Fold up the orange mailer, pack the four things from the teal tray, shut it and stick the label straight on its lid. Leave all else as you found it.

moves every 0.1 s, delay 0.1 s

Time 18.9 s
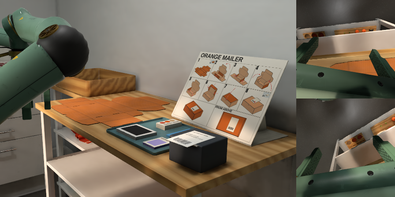C512 R420557459500600500468500595110e462511400 L404573550500600501469499595110e332509546

hold
R499498500 L499498500
R499495499e497493498 L499494500e500491496
R498490499e494487496 L499490499e500483494
R498485499e492482495 L498485499500500499500e499478495
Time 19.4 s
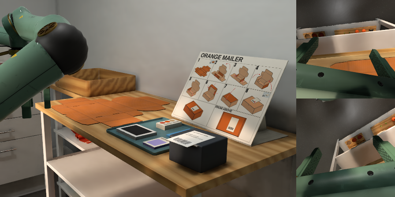C512 R420556459500600500468500595110e461510400 L404571550500600501469499595110e332507545

R498482499500500499500e491478494 L498481499e499475497
R499478499e489475493 L499478500e500472497
R499474499e488473493 L499474500e500471496
R499472500501500500500e488473493 L499472499e499472495
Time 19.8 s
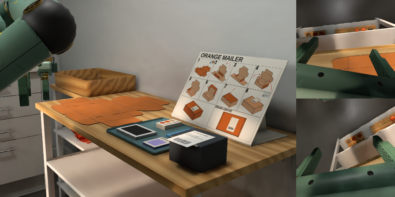C512 R420549459501600500468500595110e457501397 L404564550501600501469500595110e332497543

R499475500e489475494 L499475499e499474497
R499477500e490476495 L499477500e499476498
R500479500e491478495 L500480500e499477499
R500479499e491478496 L500479500e499477499
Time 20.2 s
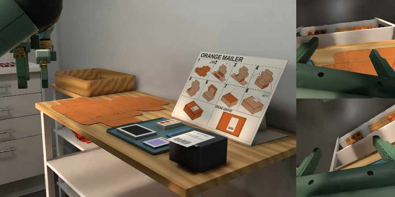C512 R419537459501600501468500595110e452490395 L403552550501600501469500595110e332485542

R500481499e492479496 L499480500e499478500
R499478500e491477496 L500478500501500499500e499477499
R499479500e491478496 L500479500e499478500
R500478499e491478496 L499478499e500478499
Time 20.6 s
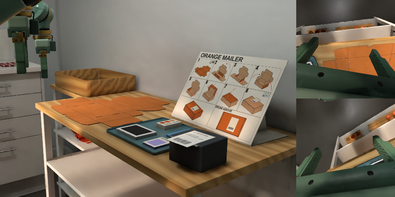C512 R419528459501600501468500595110e449481393 L403544550501600501469499595110e332476542

R500479499e492478496 L499479499e500478499
R500480500e492478497 L500480500e501478500
R500479500e492478497 L500479500e501478500
R500477500e491477497 L500477500e501477499
